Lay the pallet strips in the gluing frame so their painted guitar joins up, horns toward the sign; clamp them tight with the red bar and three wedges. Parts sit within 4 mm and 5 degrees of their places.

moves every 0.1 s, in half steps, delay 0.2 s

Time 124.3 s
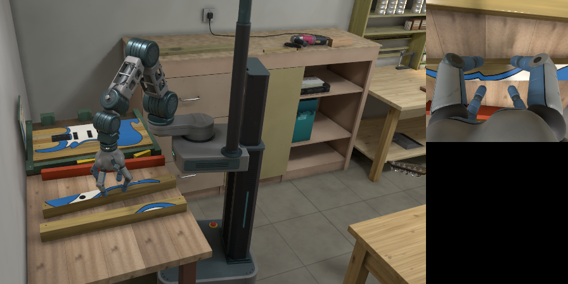C530 R421726551500600500405500532080t500451657i550500658m500550657r451500657e445612599

R500522500t500505500i494500500m500495500r505500500
R500514500
Rt500505500i494500500
Rt500505500i494500500m500495500r505500500
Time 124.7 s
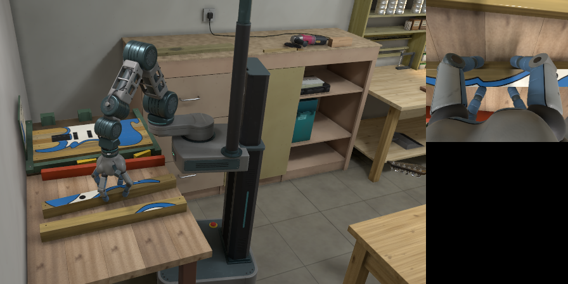C530 R422732552500600500405500532078t500452657i548500658m500549657r452500657e444614596

Rt500505500i494500500m500495500r505500500
Rt500499500i499500499m500499500r499500500
Rt500510497i484500495m500485496r515500496
Rt500520493i469500488m500470489r530500489
R500496500t500528488i458500480m500460481r541500481
R494478500t500526490i460500481m500461482r539500482
R488452495r539500482
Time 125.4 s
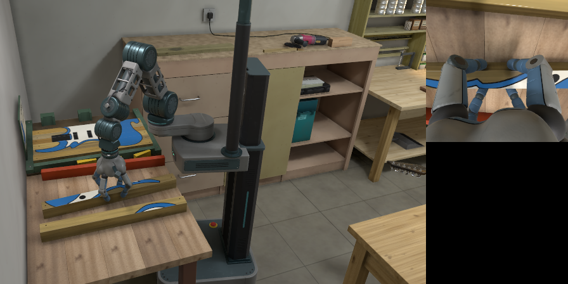C530 R422732551500600500405500532063t500460657i540500657m500542657r458500657e444614595

R482424492
R479408494500498500500
R478422506500492500500
R477452522500482500500
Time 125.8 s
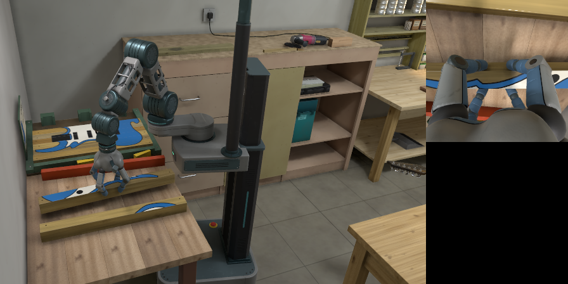C530 R419724551500600500405500532061t500461656i539500657m500541657r459500657e445612600

R471480552500464500500
R465492578500450500500
R462498594500442500500
R461498595500440500500
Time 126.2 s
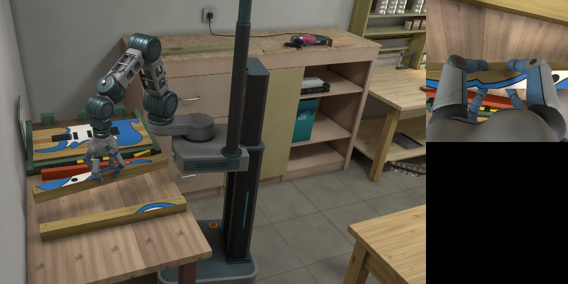C530 R414713555500600500402500518061t500461656i539500657m500541657r459500657e446609608

R459498593500438500500
R459498596500438500500e491500566
R458498598501438502500
R459498599501438502500
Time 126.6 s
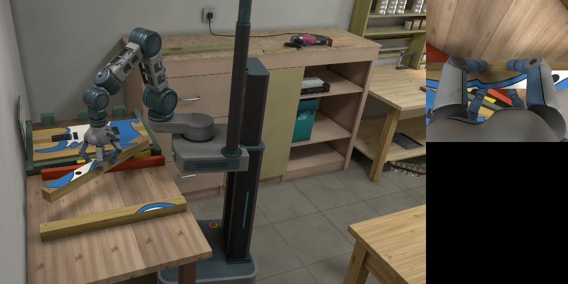C530 R406713575500600500403500475061t500461656i539500657m500541657r459500657e445608621

R461498595500438500500
R461500595502440499500
R459500596501440502500
R459498596501438502500
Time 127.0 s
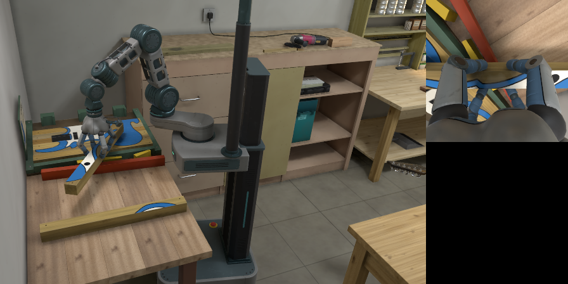C530 R398713595500600499424500435061t500461656i539500657m500541657r459500657e444608634

R459496596501438502500
R459498596500438500500
R459500596500438500500
R461498595501438502500
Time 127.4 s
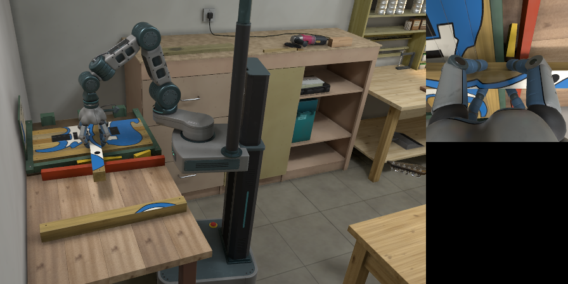C530 R389714615500600500459500409061t500461656i539500657m500541657r459500657e442608644

R461498595501438502500
R461498595501438502500
R459498596501438502500
R459498596501440502500
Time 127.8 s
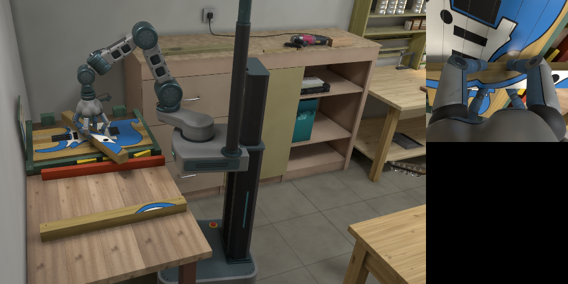C530 R381714636500600500503500400061t500461656i539500657m500541657r459500657e439610652

R458498595500440500500
R459498596500438500500
R459498596501438502500
R461498595501438502500
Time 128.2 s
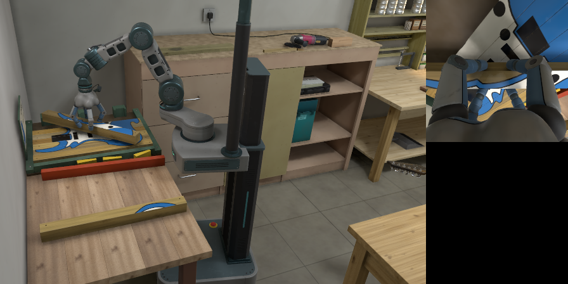C530 R372714656501600500546499411061t500461656i539500657m500541657r459500657e434614661

R461498592501440502500
R461498589501442502500
R469498572500454503500
R481498548501468502500
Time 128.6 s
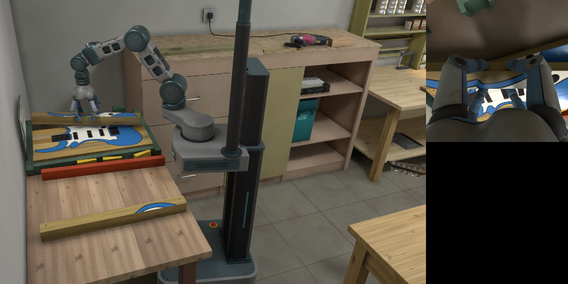C530 R364715676501600500580499440061t500461656i539500657m500541657r459500657e428619669

R490498522501484502500t500524491m499461481
R497496505
Rm499461482r539501481
hold
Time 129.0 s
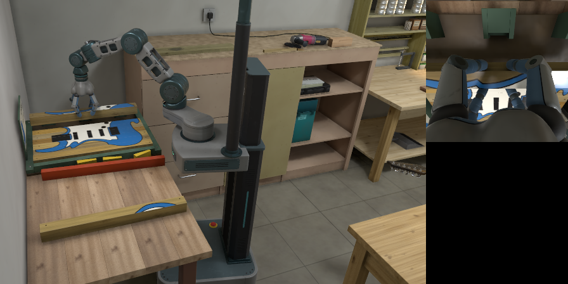C530 R359715687500600500593500462061t500461656i539500657m500541657r459500657e425623674

Rm499461481
Ri461501481m499461481
Ri461501481m499461481
Ri461501481m499461481
Ri461501481m499461481
Ri461501481m499461481
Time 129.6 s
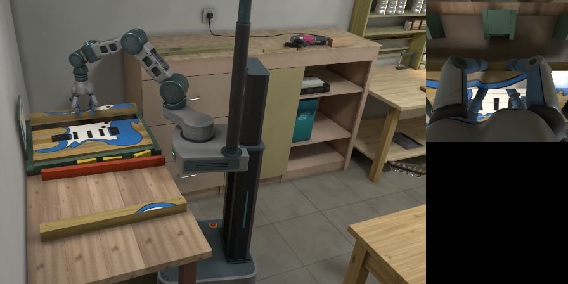C530 R359715687500600500592500462061t500461656i539500657m500541657r459500657e425623674

Ri461501481m499461481
R500506500498500501500i461501481m499461481
R499524498497500503500i461501481m499461481r539501481
R500536500495502504500i461501481m499461481r539501481
R500536500t500523491i461501481m499461481r539501481
R505528503i461501481m498461481r539501481
R511518504i461501481m498461481r539501481
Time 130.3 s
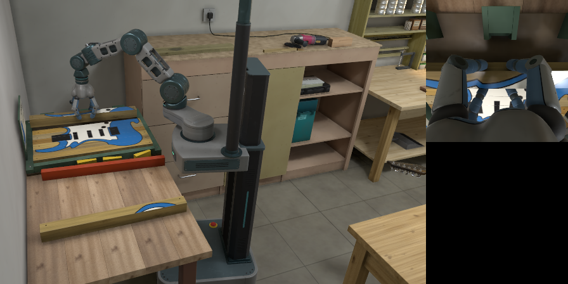C530 R359720687498600498592501462061t500461656i539500657m500541657r459500657e424624676

R514514504i461501481m498461481r539501481
R510514502500500497500i461501481m498461481r539501481
R503518500502500496500i461501481m498461481r539501481
R500520500503500495500i461501481m498461481r539501481
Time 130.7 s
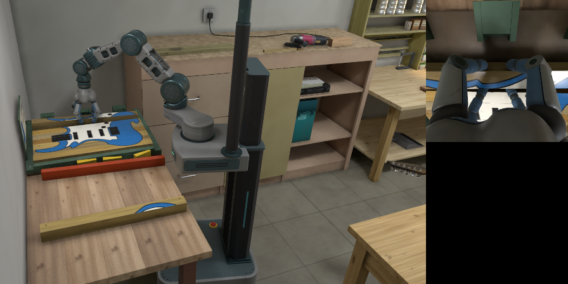C530 R360725687498600498592501461061t500461656i539500657m500541657r459500657e424625677

R500516500t500512497i479500493m499479493r521500493
Rt500499500i501500500m500500501r499500500
R500500500500500500500t500498500i502500500m500502500r498500500
Rt500496500i504500500m500504500r496500500
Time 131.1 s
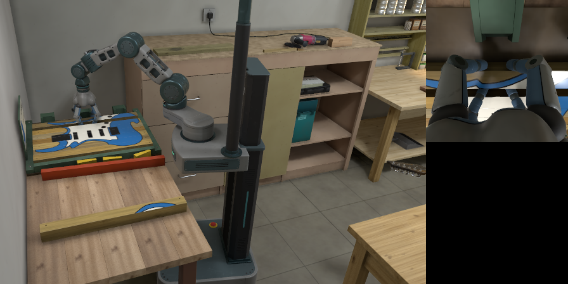C530 R360729687501600499592499461062t500461656i539500657m500541657r459500657e421628676

Rt500494500i508500500m500506499r494500500
Rt500493501i508500500m500506500r494500500
Ri505500500
Rm500501500r499500500
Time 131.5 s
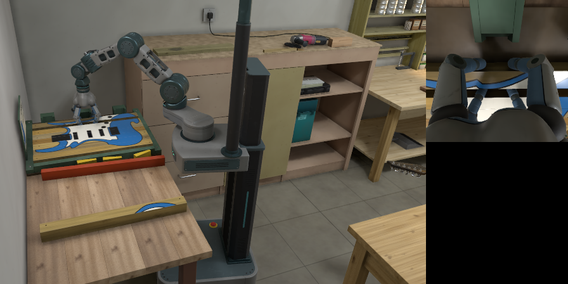C530 R360729687501600500592499461072t500456656i545500657m500546657r454500657e421628676

R498498501495500497500
R498494501485500495500
R498490501477500491500
R500488500471500488500
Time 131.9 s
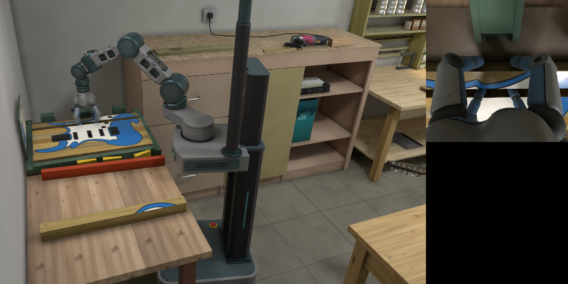C530 R360729687502600498592498461080t500451657i549500657m500550657r450500657e420628676

R503486492471500488500
R510490481475500490500
R515492471483500493500
R515498466i499500500
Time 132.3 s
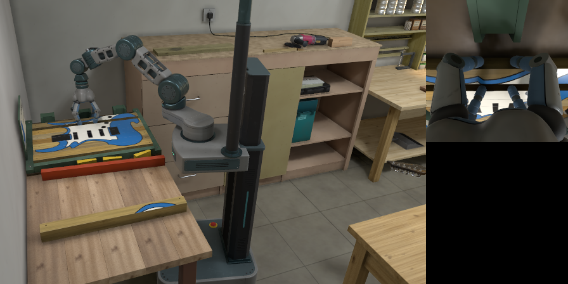C530 R360727686509598480591484463080t500450657i550500657m500549657r450500657e417633683

R510498472t500501500i498500500
R507500486t500503500i495500500m500496500r504500500
Rt500506499i491500499m500491499r509500499
Rt500510498i486500497m500487498r513500498
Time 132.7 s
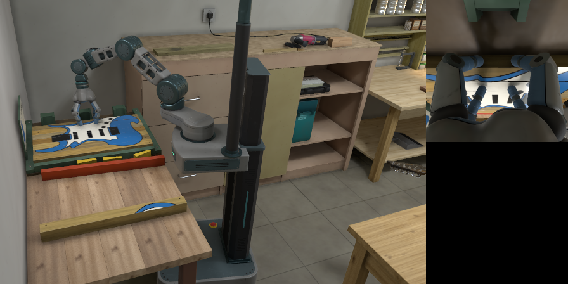C530 R363726681512596474591479464081t500450657i551500658m500549657r450500657e417633684

Rt500507499i490500498m500493499r507500499
R502498496t500504500i493500499
R498492501507498502500t500499500i500500501m500503500r497500500
R495482510515498505500t500497500i504500501m500506501r494500501
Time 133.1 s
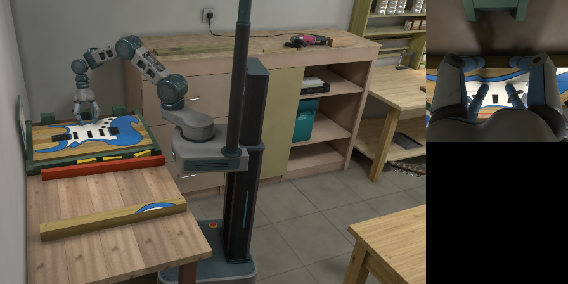C530 R363726681512596474591479464066t500454657i547500657m500539656r461500656e417633684

R497456508519500510500t500494500i506500500m500508501r492500501
R500438503519500510500t500498500i502500500m500507501
R508438485517500507500r495500501e542458472
R519452467514500504500m500503501
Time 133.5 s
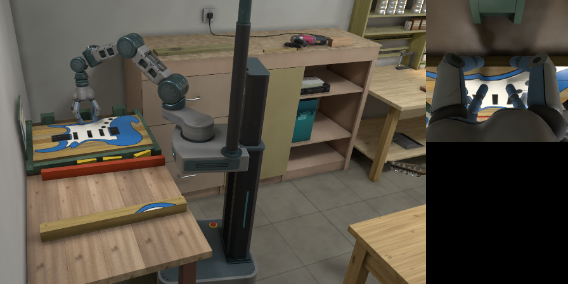C530 R362722682508598481592485463074t500451657i549500658m500544656r456500656e420629681

R535472440
R550490414504500502500
R560500395503500500500
R565500388503500500500
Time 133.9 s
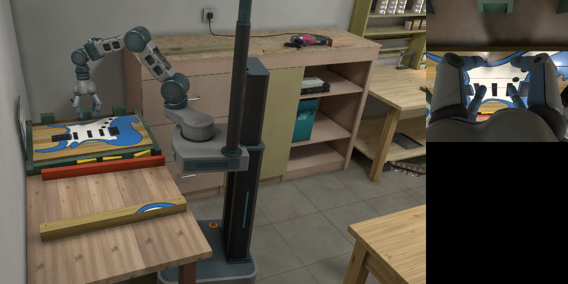C530 R366712676504599491592493462079t500451657i549500658m500549657r452500657e429620674

R568500386
R566500384
R568500386500500500500
R566502387503500500500
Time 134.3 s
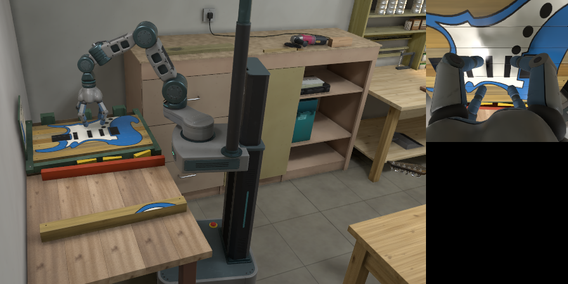C530 R379712653503600493592494461080t500451657i549500658m500549658r451500657e440612664

R566502387
R565500386
R566500387500500500500
R568500386
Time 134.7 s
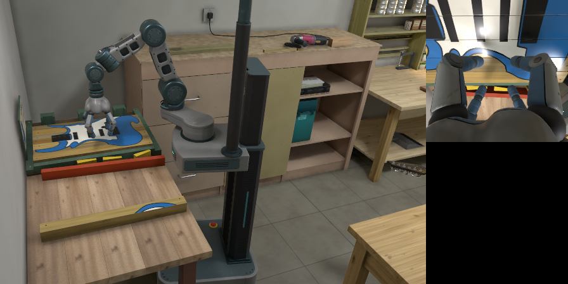C530 R393712630502600495592496461080t500451657i549500658m500549658r451500657e448608656

R568502386500500500500
R566502387502500499500
R566500387503500500500
R568500386
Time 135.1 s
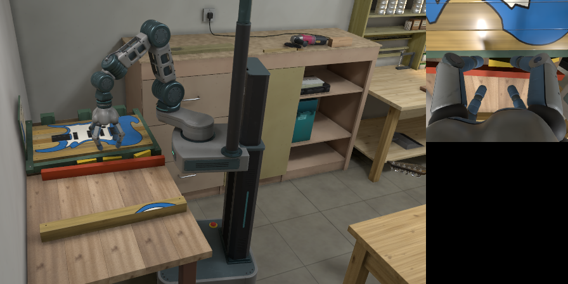C530 R407712606502600496592497461080t500451657i549500658m500549658r451500657e451607648

R568502386
R566502387500498500500
R566500387
R568500386503500500500e500518421
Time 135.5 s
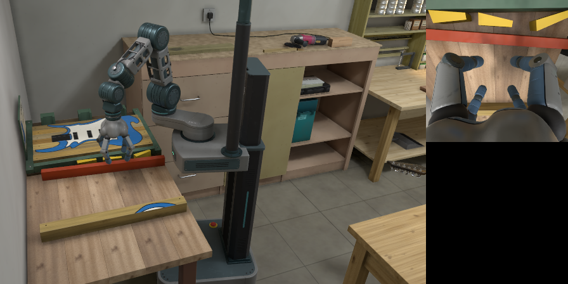C530 R420712582501600497592498461080t500451657i549500658m500549658r451500657e450607635

R566502387e503520415
R566504390
R566506387500500500500
R566514390501500502500
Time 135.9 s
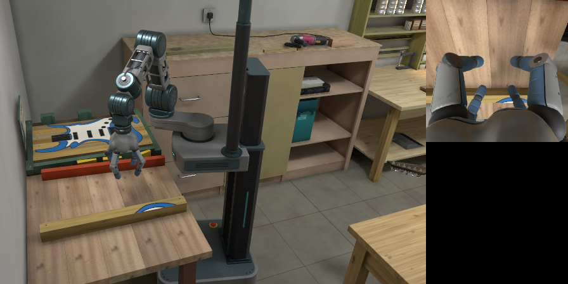C530 R434713558501600499592499461080t500451657i549500658m500549658r451500657e450610618

R558532402
R547548417
R531544444
R519530467
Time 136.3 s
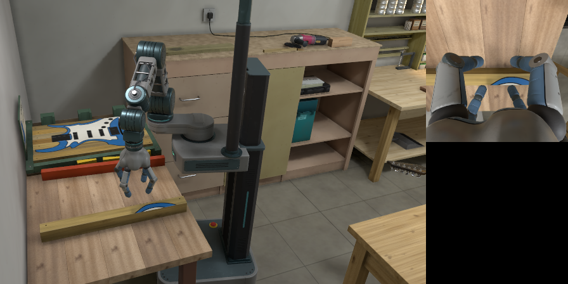C530 R447716535500600501592500461080t500451657i549500658m500549658r451500657e454615597

R508514488
hold
hold
hold
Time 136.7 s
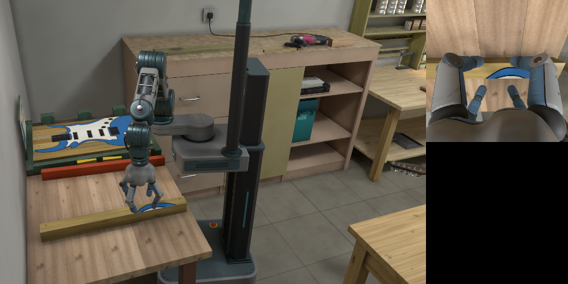C530 R452723527500600500592500461080t500451657i549500658m500549658r451500657e456619588

hold
hold
hold
R500516500
R499532498
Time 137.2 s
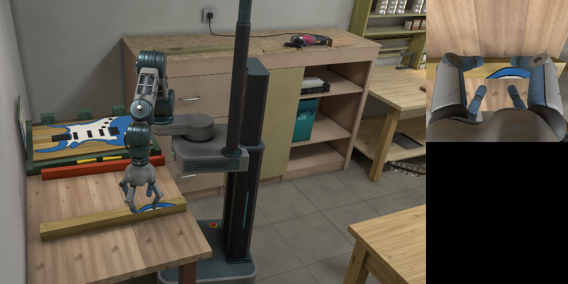C530 R452723527500600500592500461080t500451657i549500658m500549658r451500657e455619588

R497536500
R498530501
R501524502
R501522502
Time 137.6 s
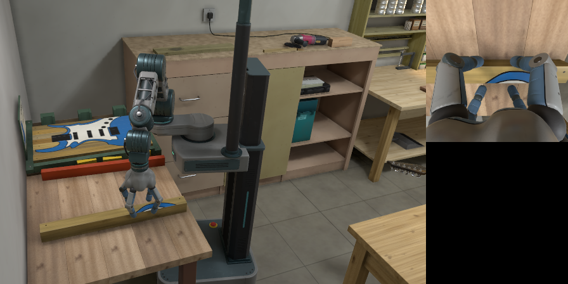C530 R452729527500600500592500461080t500451657i549500658m500549658r451500657e455621585

R500514500
hold
hold
Rt500504500i495500500m500495500r505500500
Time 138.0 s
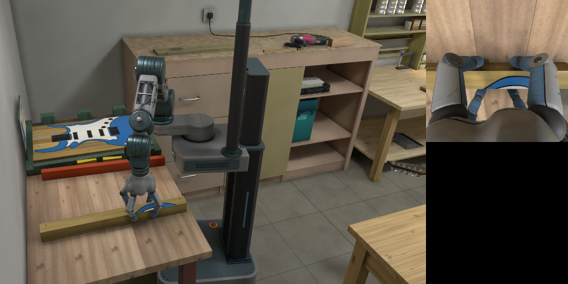C530 R452732527500600500592500461080t500451657i549500658m500549658r451500657e455622584

hold
Rt500504500i495500500m500495500r505500500
R500500500500498500500t500504500i495500500m500495500r505500500
Rt500504500i495500500m500495500r501500500
Rt500504501i499500500m500500499r499500500
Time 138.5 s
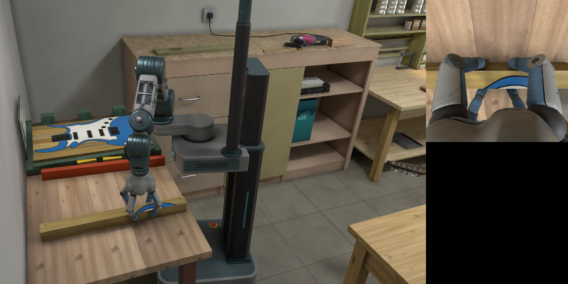C530 R452732527500600500592500461071t500455657i544500658m500544658r456500657e455622584

Rt500508498i485500496m500484496r515500496
Rt500518494i470500489m500469489r531500489
R500498500t500526489i460500481m500457480r542500481
R500486500500500503500m500459480
R500474500497500505500
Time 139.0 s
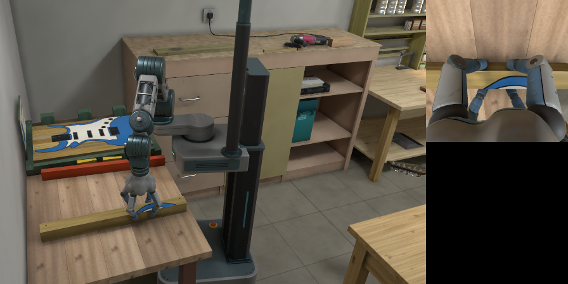C530 R452733527500600500592500462063t500459657i540500657m500541657r459500657e455622583

R503466500497500505500t500523491m500461481
R501468502497500505500
R502476499497500505500
hold
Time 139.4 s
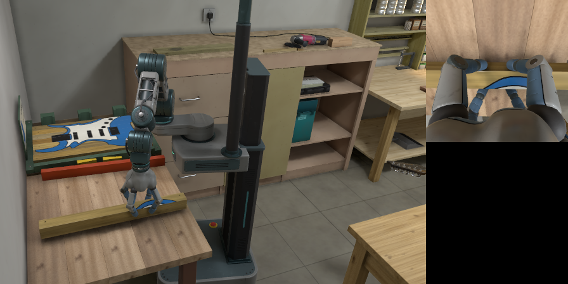C530 R452728527498600499592501461062t500460656i540500657m500540657r460500657e456621586

R500494500
hold
R500496500498500504500
hold
hold
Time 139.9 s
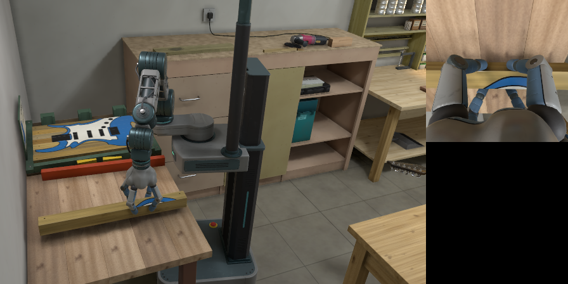C530 R452726527497600498592502461062t500460656i540500657m500540657r460500657e456619587

hold
R490482516498500504500
R479466534
R466448556500504503500
